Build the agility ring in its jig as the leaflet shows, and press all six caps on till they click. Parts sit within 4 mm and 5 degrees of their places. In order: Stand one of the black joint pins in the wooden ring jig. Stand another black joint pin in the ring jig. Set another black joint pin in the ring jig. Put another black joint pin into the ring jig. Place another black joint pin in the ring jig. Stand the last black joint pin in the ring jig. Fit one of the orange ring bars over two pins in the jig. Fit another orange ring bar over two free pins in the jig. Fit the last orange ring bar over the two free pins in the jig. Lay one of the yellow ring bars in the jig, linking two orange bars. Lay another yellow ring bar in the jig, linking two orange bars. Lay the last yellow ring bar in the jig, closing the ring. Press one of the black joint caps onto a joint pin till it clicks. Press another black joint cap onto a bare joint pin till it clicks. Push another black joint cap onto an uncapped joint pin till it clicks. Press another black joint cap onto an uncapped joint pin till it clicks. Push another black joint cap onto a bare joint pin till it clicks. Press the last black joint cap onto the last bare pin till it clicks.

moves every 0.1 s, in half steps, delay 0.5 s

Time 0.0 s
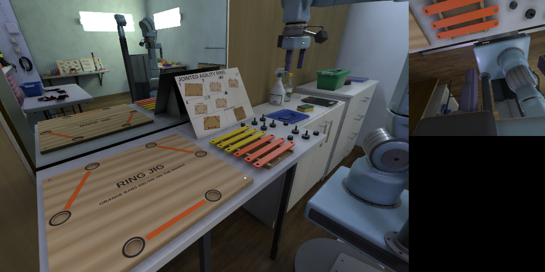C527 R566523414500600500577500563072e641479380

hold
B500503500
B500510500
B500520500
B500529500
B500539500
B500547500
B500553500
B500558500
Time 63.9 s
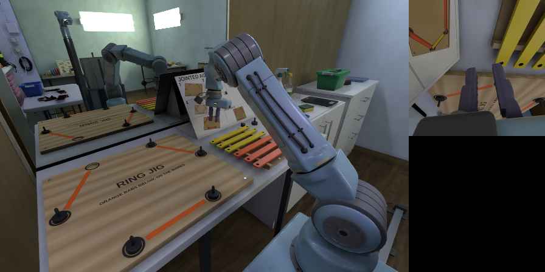C527 R506579446490598485584500445019e519511374

R582508557495534507500
R583508555495534507500
R583510555496534505500
R582514557498530506500
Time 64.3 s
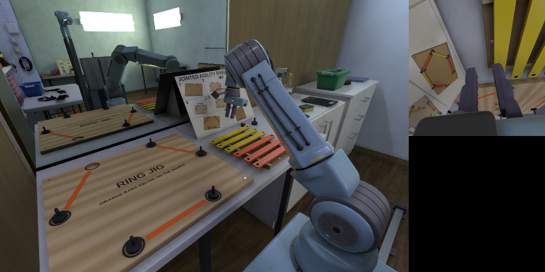C527 R527580459481597486564501423019e530516387

R573516553498524506500
R566516545498522504500
R549514534501516503500
R530508521501510503500
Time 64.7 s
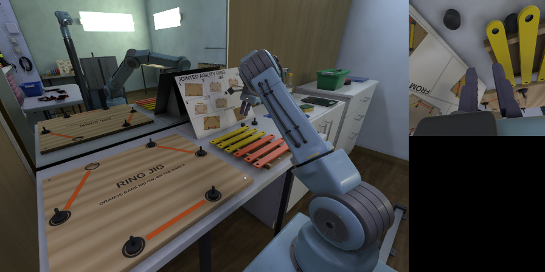C527 R546581471473595488542500409019e542524399

R514504513
hold
R500500500
hold
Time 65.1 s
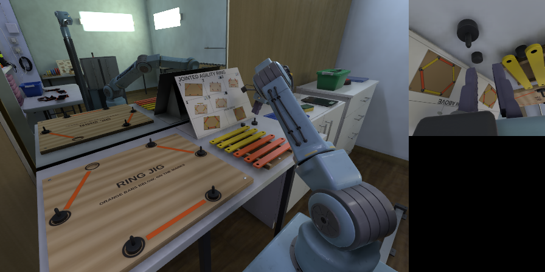C527 R561585481468594491525499403019e555533408

R498502499
R487516499
R478530500
R483540499
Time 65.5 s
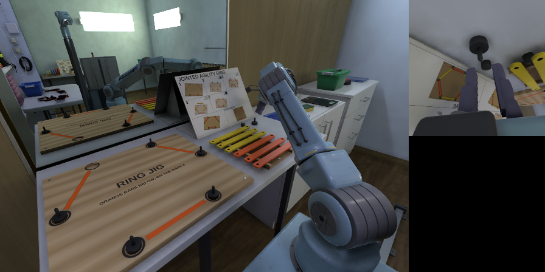C527 R564585484467594492522500402019e557534409

R492540499e479514504
R497532497
R500522496
R502510496
hold
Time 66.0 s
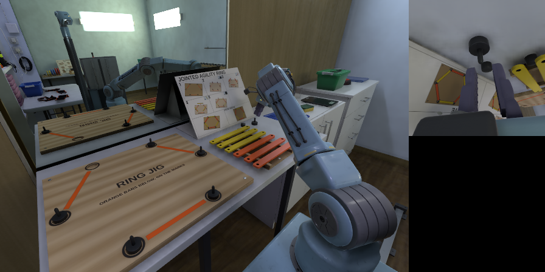C527 R561590484467594492522500403019e554535409

hold
R500500500500500500481
hold
hold
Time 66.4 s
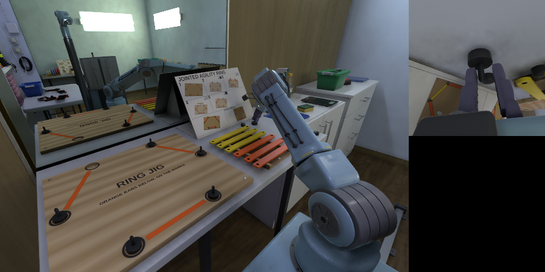C527 R561596483467594493522500402019e551537410

hold
hold
hold
hold
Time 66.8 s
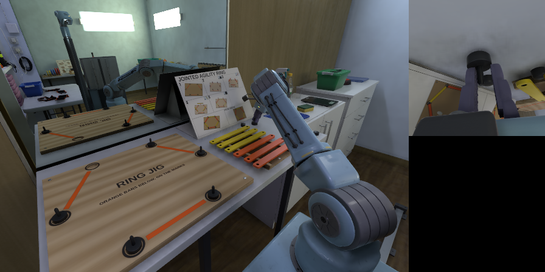C527 R561596483467594492522500402013e551537410

hold
R500492500
R500482500
R500470500
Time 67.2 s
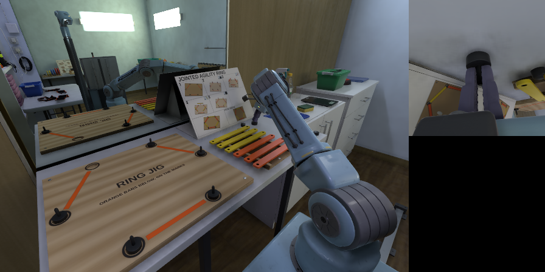C527 R561596483467594492522500402006e551537410

R497460497
R476458485
R451460473
R428462461
R420462453500502500500
